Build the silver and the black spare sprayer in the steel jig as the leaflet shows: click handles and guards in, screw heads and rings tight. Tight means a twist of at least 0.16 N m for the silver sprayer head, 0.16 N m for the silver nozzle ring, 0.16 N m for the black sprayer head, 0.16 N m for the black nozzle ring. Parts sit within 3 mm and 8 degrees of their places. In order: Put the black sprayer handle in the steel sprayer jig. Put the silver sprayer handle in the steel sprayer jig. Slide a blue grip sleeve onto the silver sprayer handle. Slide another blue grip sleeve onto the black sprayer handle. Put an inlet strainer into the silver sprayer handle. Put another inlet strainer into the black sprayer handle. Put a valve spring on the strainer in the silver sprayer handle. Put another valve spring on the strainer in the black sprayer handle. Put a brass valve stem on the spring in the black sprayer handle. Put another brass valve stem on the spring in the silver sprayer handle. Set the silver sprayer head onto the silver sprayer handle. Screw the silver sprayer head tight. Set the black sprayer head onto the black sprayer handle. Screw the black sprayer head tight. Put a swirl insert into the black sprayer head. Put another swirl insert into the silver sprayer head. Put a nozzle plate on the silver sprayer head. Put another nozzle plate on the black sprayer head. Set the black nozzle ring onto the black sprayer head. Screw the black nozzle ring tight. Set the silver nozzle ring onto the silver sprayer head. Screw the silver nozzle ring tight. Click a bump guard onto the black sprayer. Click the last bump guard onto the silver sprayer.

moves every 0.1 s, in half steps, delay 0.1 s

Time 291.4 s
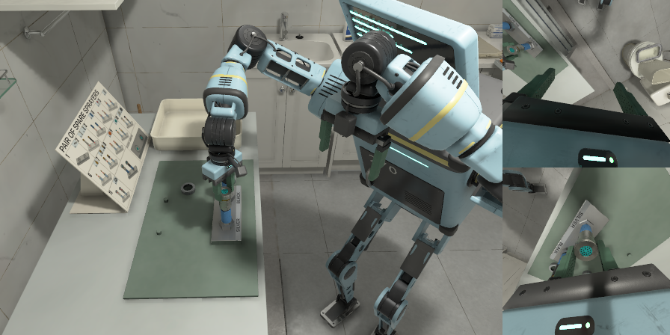C540 R479686443500600498445499417046e494608516 L545616395499600500566501425110e605598361

R501502501501388501500
R500500500501388499500
R500502500501388499500
R500502500500388500500e491522505
R500500500500388500500
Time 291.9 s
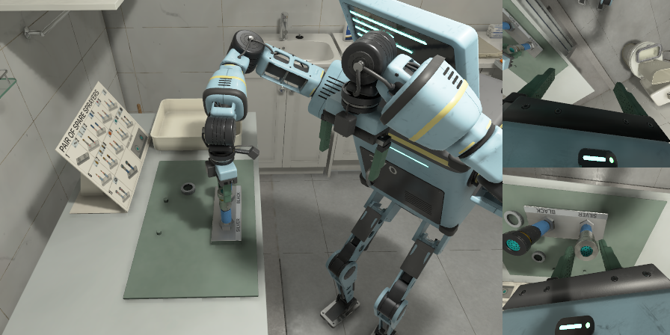C540 R479686444500600499544499410046e492612517 L545617395499600500566501425110e605598361

R500500500501388499500
R500500500503388500500
R500500500500388500500
R500500500500390500500e494518505
R500500500500390500500
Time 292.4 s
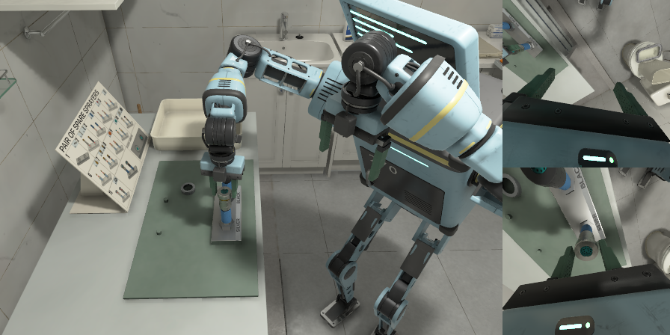C540 R479686444500600499600500493046e491616518 L545617395499600500566501425110e605598361

R500502500500388500500
R500502500500388500500
R500500500500388500500
R501500501501388499500e496514498
R500500500501388499500
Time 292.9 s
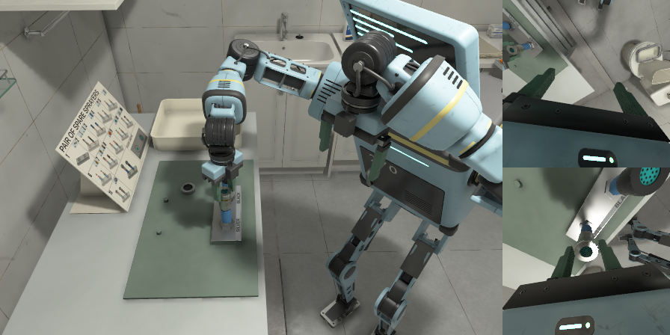C540 R479686444499600498565501576046e490619519 L545617395499600500566501425110e605598361

R500500500500388500500
R500500500500388500500
R500500500500388500500e496516501
R500500500500402500489
R500500500500478500500
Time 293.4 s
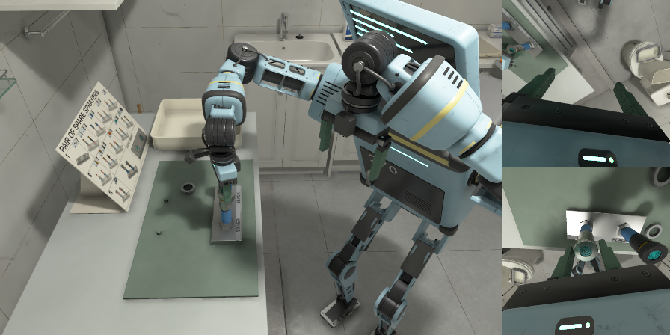C540 R479686444500600499458501591046e489622520 L545616395499600500566501425110e605598361

R500500500500560500500
R500500500500600500500
R500500500499608501495
R500500500499608501500e501496501
R500500500500608500500
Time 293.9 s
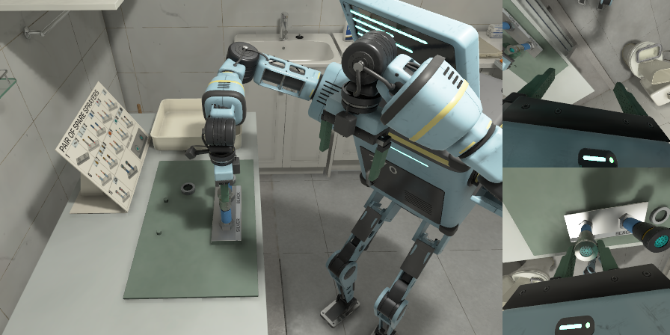C540 R479686444500600499499501600040e489621520 L545617395499600500566501425110e605598361

R500500500500608500500
R500500500500608500500
R499500501499608501500
R499500501499608501500e503492500
R500500500500608500500
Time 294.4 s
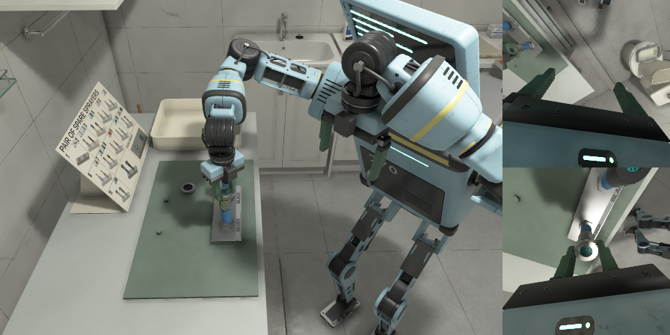C540 R479687443500600499584501555040e490618519 L545617395499600500566501425110e605598361

R500500500500608500500
R500500500499608501500e503492500
R500500500499608501500
R499500501500606500500
R501500501500606500500
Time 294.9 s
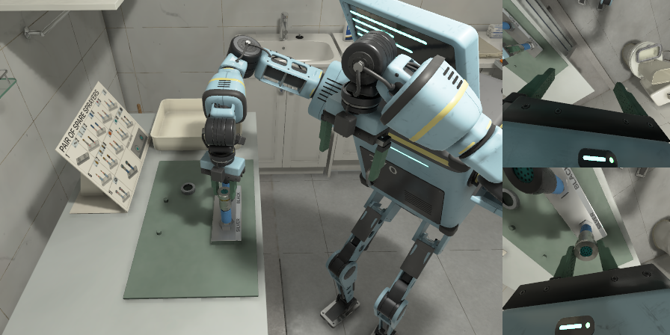C540 R479687443500600498591499459040e491616519 L545617395499600500566501425110e605598361

R501500501501608501500
R500500500500608500500e505486493
R500500500500608500500
R500500500500606500500
R500498500500594500500
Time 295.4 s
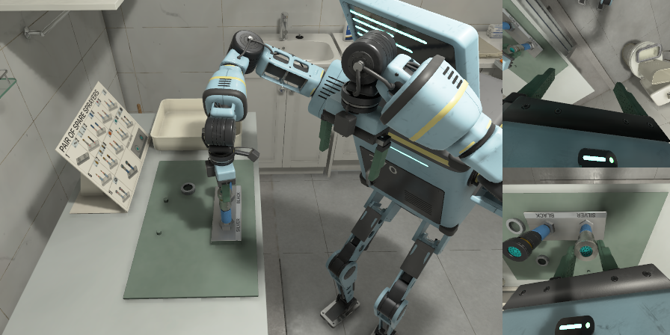C540 R479687444500600498525499403040e492611517 L545616395499600500566501425110e605598361

R500498500500578500500e503492497
R500498500500558500500
R500498500500542500500
R500498500500524500500
hold
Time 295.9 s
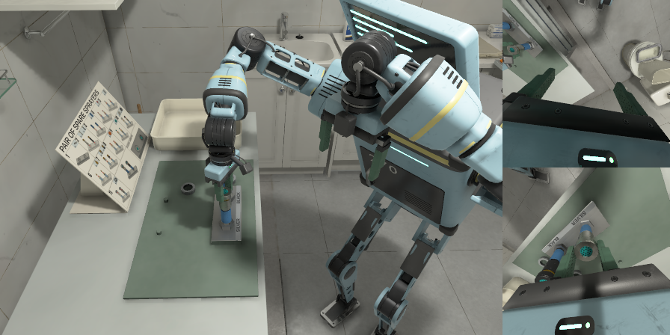C540 R479687444500600499453499412040e493609516 L545616395499600500566501425110e605597361

hold
R500500500500504500518
hold
hold
hold
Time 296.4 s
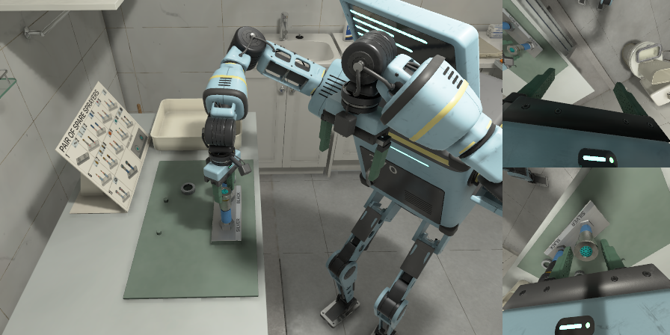C540 R479687443500600499450499413052e494609516 L545616395499600500566501425110e605597361

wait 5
R500502500
hold
hold
hold
R500486503500494500500
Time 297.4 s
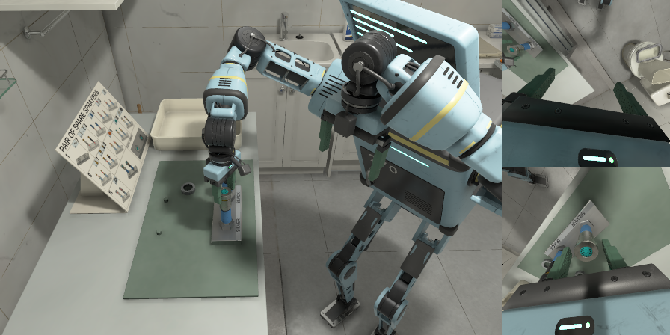C540 R479687444500600499449499414057e493609516 L545616395499600500566501425110e605597361

R500472506500486500512
R500466508500484500500
R501470513500484500500
R501472518500484500500
R499470528500480500500
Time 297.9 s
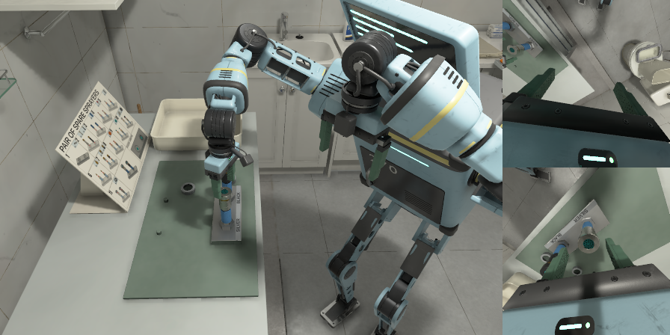C540 R479681445500600499459499409069e495607519 L545616395499600500566501425110e605597361

R498468545500472500500
R497470562501466501500
R497478573501464501500
R498488578501464499500
R498498578501462499500
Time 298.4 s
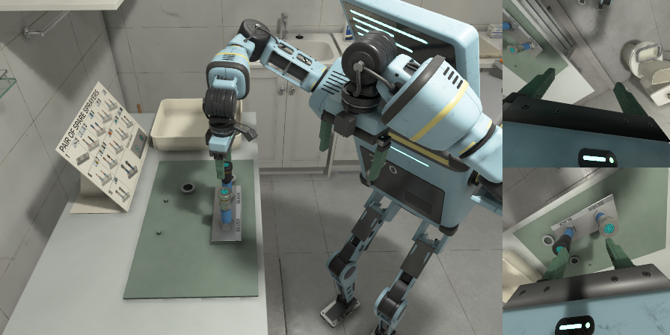C540 R479673459499600499485498401069e498609534 L545616395499600500566501425110e605597361

R498504578501462499500
R497510576501462499500
R498518575501464499500
R500526574500464500500
R498532572500462500500
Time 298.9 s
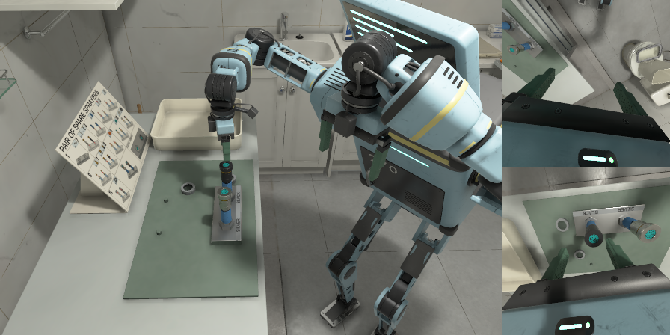C540 R478675479500600499520499402069e502623553 L545617395499600500566501425110e605598361

R497540568501462499500
R499544561503464500500
R499546547501468501500
R499540531500474500500
R501534518500482500500
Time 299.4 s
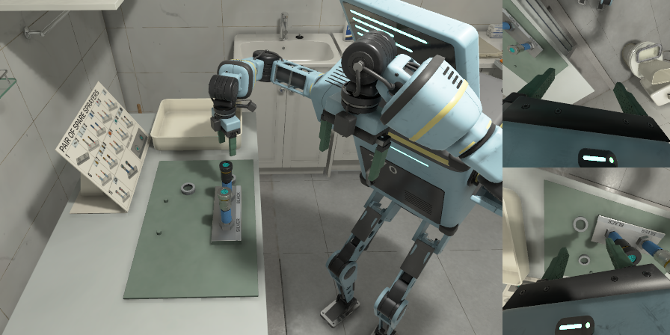C540 R478685496499600498551499414069e509646566 L545617395499600500566501425110e605598361

R501530513500486500500
R500532508500484500500
R500536506501482499500
R500532503501484501500
R500528500500488500500e504500504
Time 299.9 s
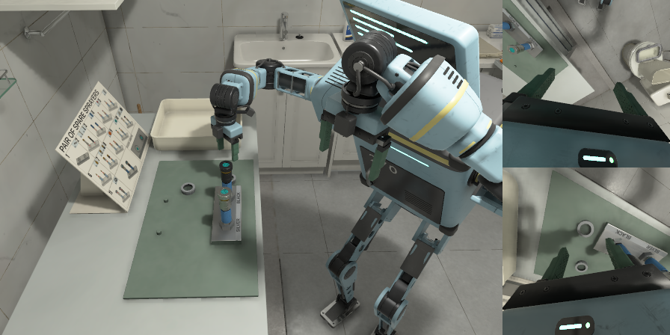C540 R478694499499600498565499424069e513654568 L545616395499600500566501425110e605597361

R500524500500488500500
R500524500500488500500
R500524500500488500500
R500526500500488500500
R500526500500488500500
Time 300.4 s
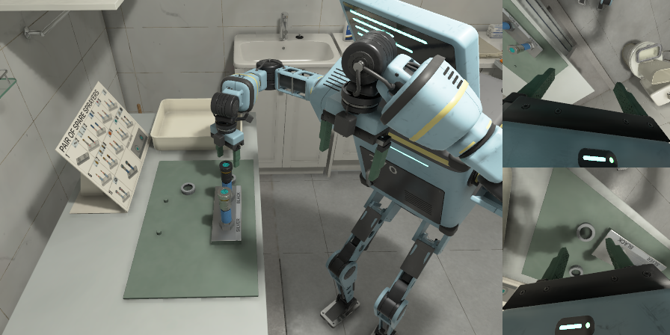C540 R478701499499600498574500432069e513655568 L545616395499600500566501425110e605598361

R500524500500488500500
R500524500500488500500
R500526500499488501500
R501526501499488501500
R501526501500488500500
